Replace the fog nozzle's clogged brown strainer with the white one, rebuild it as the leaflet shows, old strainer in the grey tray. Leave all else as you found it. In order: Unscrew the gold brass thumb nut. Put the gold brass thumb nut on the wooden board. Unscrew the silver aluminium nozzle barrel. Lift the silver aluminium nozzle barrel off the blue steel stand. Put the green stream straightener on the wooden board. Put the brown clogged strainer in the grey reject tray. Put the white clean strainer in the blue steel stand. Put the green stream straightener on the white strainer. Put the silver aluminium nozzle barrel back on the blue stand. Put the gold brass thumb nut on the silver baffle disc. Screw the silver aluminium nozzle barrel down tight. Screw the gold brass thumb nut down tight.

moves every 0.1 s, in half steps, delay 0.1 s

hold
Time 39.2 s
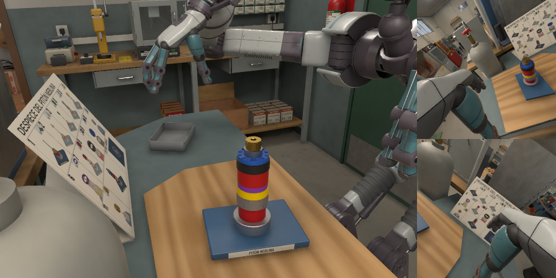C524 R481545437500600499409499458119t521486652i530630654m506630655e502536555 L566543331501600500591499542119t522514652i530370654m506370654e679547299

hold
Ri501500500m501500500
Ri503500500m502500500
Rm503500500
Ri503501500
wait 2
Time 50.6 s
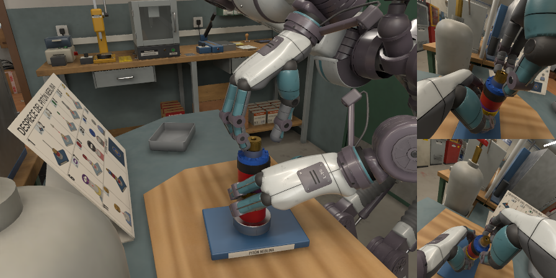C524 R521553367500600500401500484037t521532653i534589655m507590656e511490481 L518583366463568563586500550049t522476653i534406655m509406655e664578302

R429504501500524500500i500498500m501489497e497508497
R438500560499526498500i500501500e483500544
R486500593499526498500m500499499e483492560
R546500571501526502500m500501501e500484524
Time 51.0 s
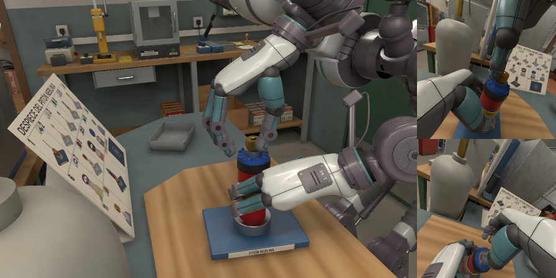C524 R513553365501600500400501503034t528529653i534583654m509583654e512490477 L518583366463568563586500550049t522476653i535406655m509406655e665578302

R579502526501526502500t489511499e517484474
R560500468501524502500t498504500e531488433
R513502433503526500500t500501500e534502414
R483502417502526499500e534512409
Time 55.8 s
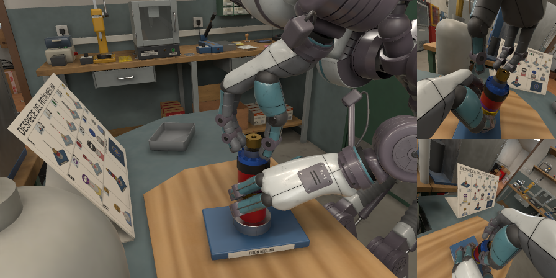C524 R516553362500600501430500572034t521532653i534583654m510589655e523490456 L518583366463568564586500551049t522476653i534406655m510406654e664578302

R511494525e504472520
Rm500499500
R502502499m500502501
hold
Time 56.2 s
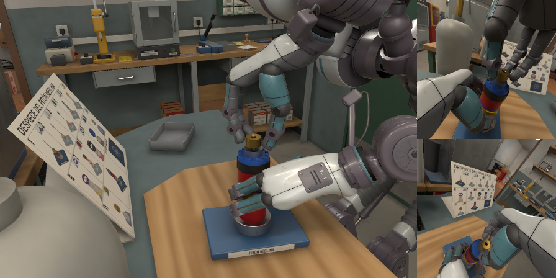C524 R518553366500600500430500571031t521532653i534584655m509582654e523486459 L518583366463568563586500551049t522476653i534406655m510406655e664578302

hold
hold
hold
R497500500500498500500t500503500i500497500m500496500
Rt500504500i500495500m500495500
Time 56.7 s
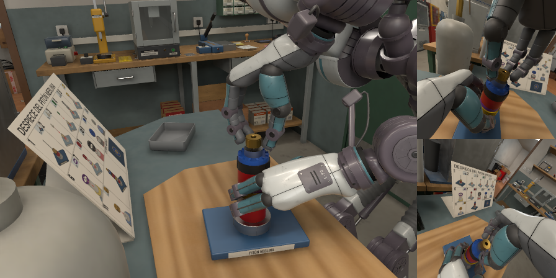C524 R518552367500600500430500571032t521532653i534584655m509584655e523486459 L518583366463568563586500551049t522476653i534406655m510406655e664578302

R498500501t500504500i500495500m500495500
R498500501500502500500t500504500i500495500m500495500
Rt500503500i500498500m500495500
R500500500t500503500i499500500m500495500
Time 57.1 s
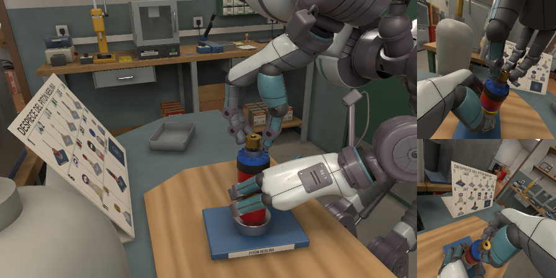C524 R518552367500600500430500572021t522537653i534579655m509577655e523486459 L518583366463568563586500551049t522476653i534406655m510406655e664578302

Rt500503501i500501500m500499500
Rt500499500i500498499m499498499
Rt500506498i500495499m499495498
Rt501513495i499491497m499491496
Rt502519494i498489497m499489495
Rt502517495
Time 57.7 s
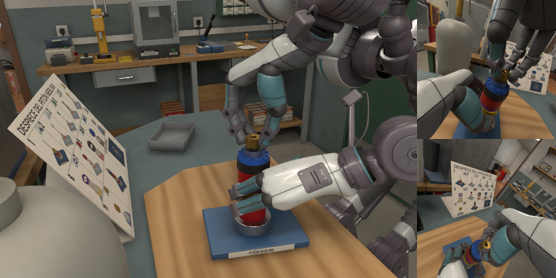C524 R518552367500600500430500572017t521539653i534578654m509575655e523486459 L518583366463568563586500551049t522476653i534406655m510406655e664578302

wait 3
R500498500
R500496500
R500494500
hold
R500494500
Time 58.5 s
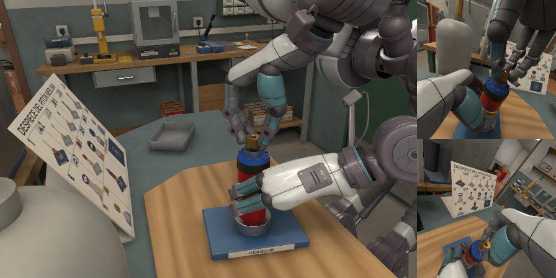C524 R518552367500600500430500571015t521540652i533577654m508574654e523486459 L518583366463568563586500551049t522476653i534406655m510406655e664578302

R500492500
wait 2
R501494502500476500500
R501496502500450500500e488486537
R500494503500430500500
R500494503497416500500t500517495i499489497m500493497e470490575
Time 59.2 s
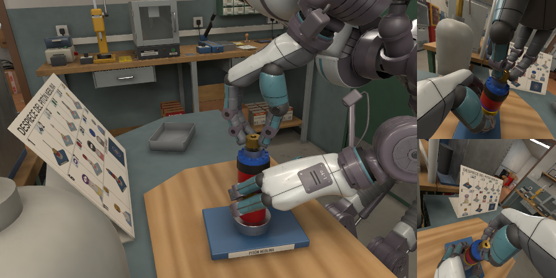C524 R518552367500600500418500558015t522540653i533577655m508573654e522485463 L518583366463568563586500551049t522476653i534406655m510406655e664578302

R498496504497408500500
R498500504499406498500e449530590
R497504503499408498500e440558590
R497504503499408498500
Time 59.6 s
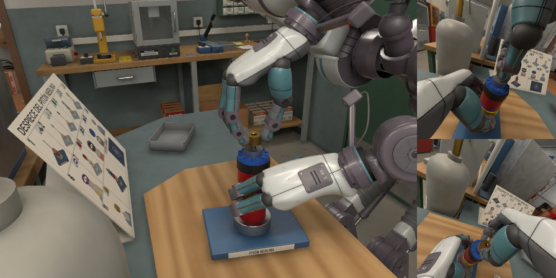C524 R518551367500600501400500495015t522540653i534577655m508573654e514486479 L518583366463568563586500551049t522476653i534406655m510406655e664578303

R497502503497408497500
R497502503497408497500e461558583
R496504501497408497500
R496504501499410496500e471564558
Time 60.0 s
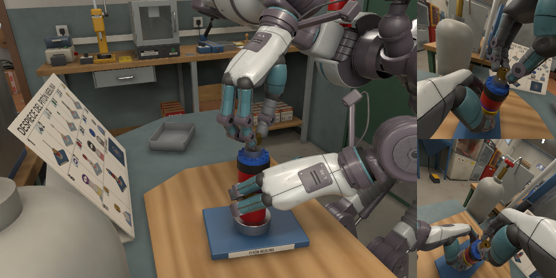C524 R517551368499600501426500433015t522540653i534577655m508573654e504498497 L518583366463568563586500551049t522476653i534406655m510406655e664578302

R496504501499420496500
R497502500499434496500
R497502500500458497500
R497500500
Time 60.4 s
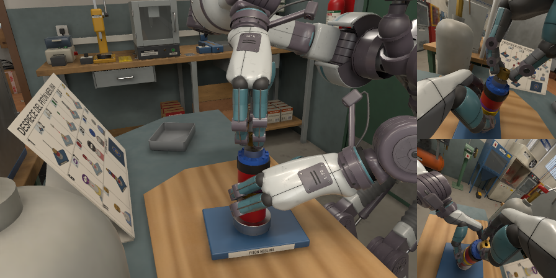C524 R517551368499600500481500402015t522540653i534577655m508574654e498512505 L518583366463568563586500551049t522476653i534406655m510406655e664578302

hold
hold
Rt499511496i498492497m500495498
Rt499510497m500496499
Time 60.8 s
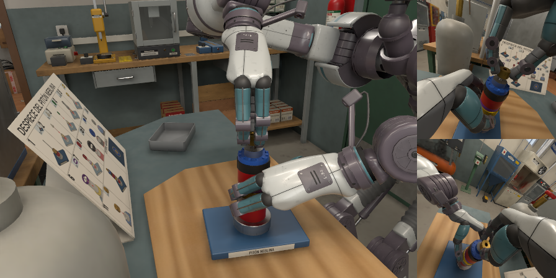C524 R517551368499600500484500401015t522540653i534577655m508574654e498513505 L518583366463568563586500551049t522476653i534406655m510406655e664578302

hold
Ri499493498
hold
R498502501
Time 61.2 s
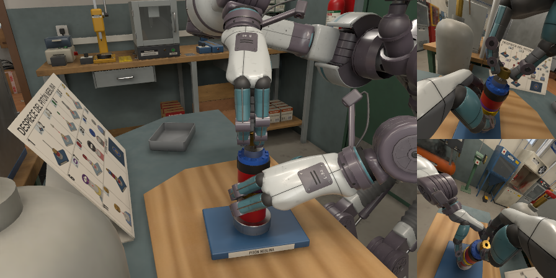C524 R517551367500600500483500401016t521539653i534576654m509574655e498513505 L518583366463568563586500551049t522476653i534406655m510406655e664578302

hold
Rt501512497m500494498
Rt501514496i498491497m500493497
Rt502516495i498490497
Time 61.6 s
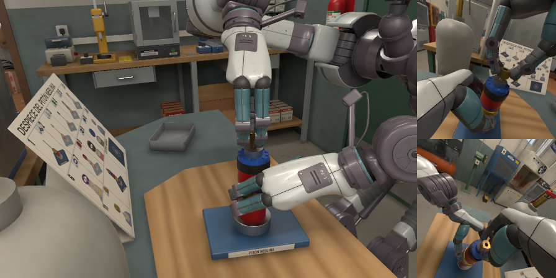C524 R517551368500600500483500401015t521539653i534576654m509574655e498513505 L518583366463568563586500551049t522476653i534406655m510406655e664578302

R495496510500504500500t502517495m500492497
R487482528500512500500
R477476552500522500500e505474551
R470482572500532500500t501511497i498492498m500495498e507474568
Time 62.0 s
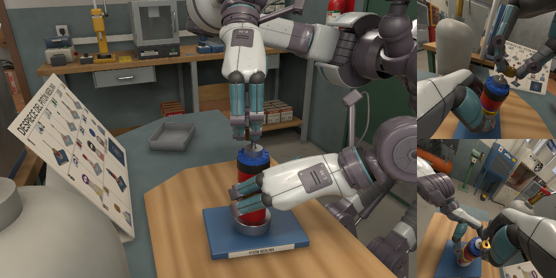C524 R515549371500600500477500403015t521540652i534577654m509574655e498512508 L518583366463568564586500551049t522476653i534406655m510406655e664578302

R467502574500536500500t501513496i498491497e507484571
R470532563500538500500t501515496m499493497e505496557 L498506501
R477554547500538500500t501517495i499489497e502504538 L498508501500498500500
R487576530503538500500e498510515 L501510502500490500500
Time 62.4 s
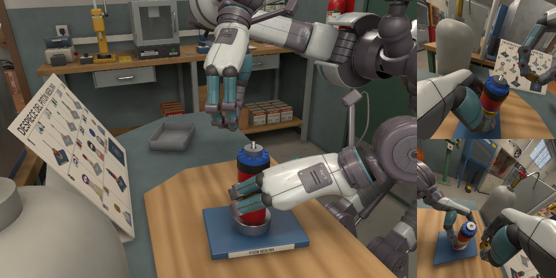C524 R508552386500600499452499412015t521539653i533576654m509574655e499509522 L518583366463568563586500551049t522476653i534406655m510406655e664578302

R490590519503538500500e493522498 L503510503500482500500
R492596515501538502500i498490496e492526491 L501510504499476498500
R492598515501538502500e491528489 L501510504499472498500
R492596515501538502500e490532482 L502510506499470498500
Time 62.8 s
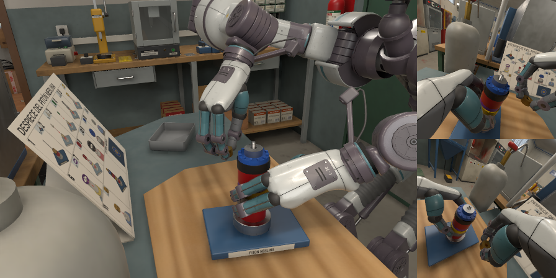C524 R506571391500600500429500430015t521539653i534576654m509574655e498513524 L518583366455568558579500562049t522475653i534406655m510406655e664579303

R492592515501536502500e490534477 L502512506500470500500
R495588512500530500500e493536477 L501512504500468500500
R497576508500522500500e493532483 L501510504499468498500
R498558504t501515496i498491497m500494497e495526486 L500510506499468498500
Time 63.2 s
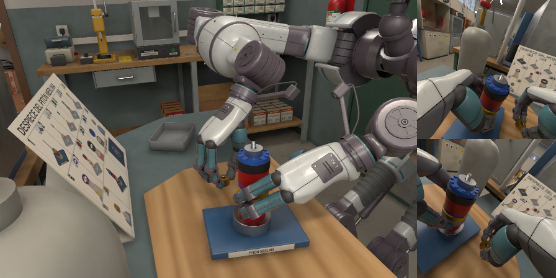C524 R505590394500600499414500449015t521539653i534576654m509574655e496520520 L519583366443568547563500577049t522475653i534406655m510406655e661584304

R498542501t501513497i498492498m500495498e496520495 L500510506500470497500
R499530498t501511497i499493498m500496498 L501510504500474497500
R499522498 L500510503499482498500t501476494i498515497m498513497
hold
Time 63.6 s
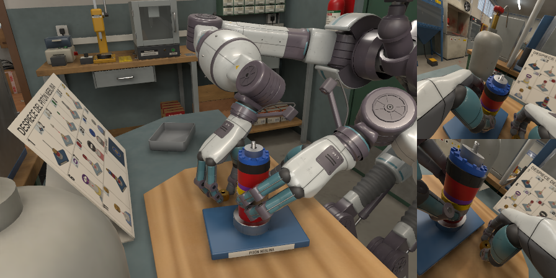C524 R504599394500600500413500451016t521539653i534576654m509574654e495525518 L519583367435568535547500588049t522476653i534406655m510406655e652591307

Rt501513496i498492497m500495498
Rt502514496i498491497m500494498 L497510500502498499500
Rt502517495i498490497m500493497
hold
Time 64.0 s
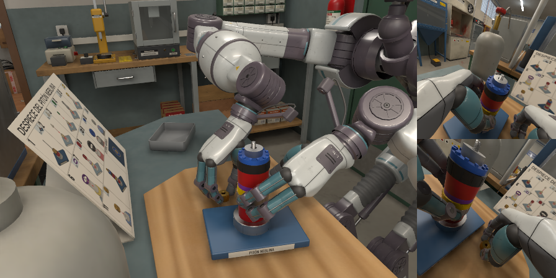C524 R504599394500600500413500451015t521539653i533576654m509574654e495526518 L519583367434568533545500589049t523476653i534406655m509407655e650592307

hold
R499502498 L499502498500500500500
hold
hold
hold
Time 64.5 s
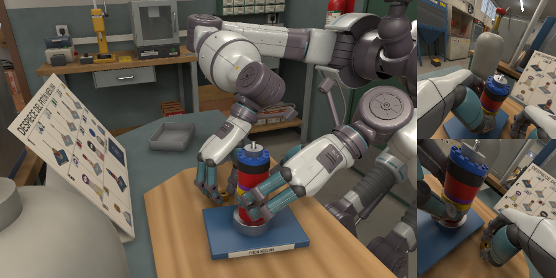C524 R504599394500600500413500451015t521539653i533576654m509573654e495526518 L519583367434568533545500589049t523476653i534406655m509407655e650592307

R500500500 L500500500
hold
Lt500475494m500511497
hold
L500500500
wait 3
R500502500t502515496i499491497m500494498 L500506500t500479496i498512498m500510498
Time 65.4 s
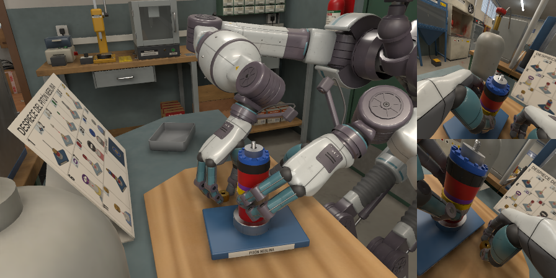C524 R504599394500600500413500451015t521539653i533576654m509573654e495526518 L519583367434568533545500590049t522476653i534406655m509407655e650592308

R500504500t501506498i499496499m500498499 L498510501500498500500t500491498i499505499m500504499
Rt500499500i500501500m500501500 L498512501t500501500i500499500m499500500
L497510500500502497500m500499500
Ri500501500m500501500 Lt499501500
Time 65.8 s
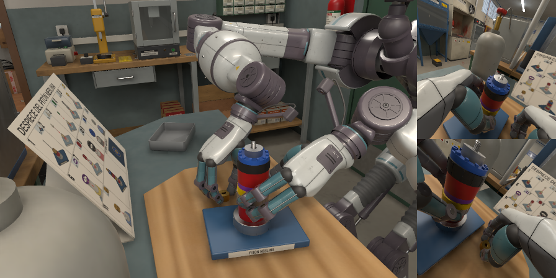C524 R505599394500600500413500451017t521538653i534577654m509574654e495526518 L519584367434568532544500590052t522477653i534405655m509406655e649593308

Rt500499500i500501500m500501500 L502502499i500499500m500499500
R500500500t500498500i500503500m500502500 L511498491t500502500i500498500m500498500
R500492500t500493500i500508500m500508500 L521494479t500506500i500494500m500494500
R500472500t500489500i500512500m500513500 L534496457t500510500i500492500m500491500
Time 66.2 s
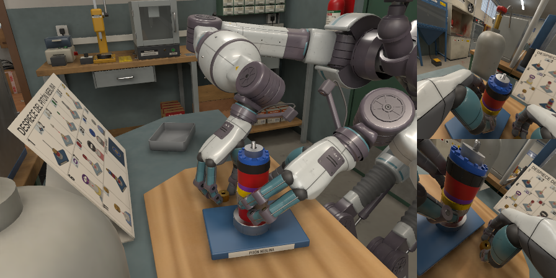C524 R504599394500600500413500451021t521536653i534579654m509576654e495526518 L520584365435568533545500589056t522480653i534403655m509404655e651592307

R500454500t500488500i500512500m500514500 L538498434t499514500i499490500m500490500e595442478
R500440500t500489500i500511500m500512500 L517498419i499490500m500490500e582440481
R500436500t500491500i500508500m500509500 L487498418
R498448501t501495500e508464501 L461502452
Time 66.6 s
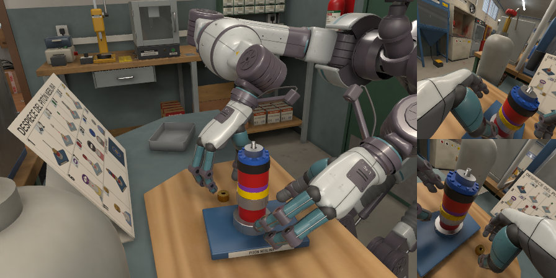C524 R505588394500600499413500451049t521523653i534593654m509592654e496522519 L525583351435568533545500589081t521493653i534391655m509392655e667582304

R497466500e505474503 L449502494
R497482500 L473500529
L504500547
R501498502500502500500 L505504560t506503501
